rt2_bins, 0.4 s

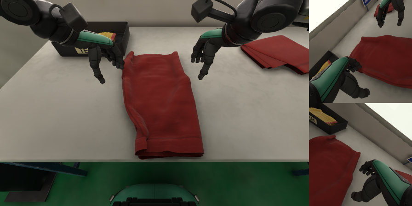R 527 -141 903, -1 11 -99, 100 2 -1, 68, tips 15 5 124, 21 88 125, 4 88 125, -12 88 122, -28 90 109. L 507 135 898, -10 -7 -99, -87 50 5, 67, tips 15 -6 125, 21 -88 125, 4 -88 125, -12 -89 121, -28 -90 109. Base. Head 0 38. Camera 206 0 1150, 58 0 -81, 0 -100 0

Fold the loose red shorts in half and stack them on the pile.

0 131 153 114 130 127 126 75 128 128 128 128 128 128 128 128 128 128 128 128 128 128 128 143 99 116 125 124 176 76 128 128 128 128 128 128 128 128 128 128 128 128 128 128 128 128 128 128 128 128
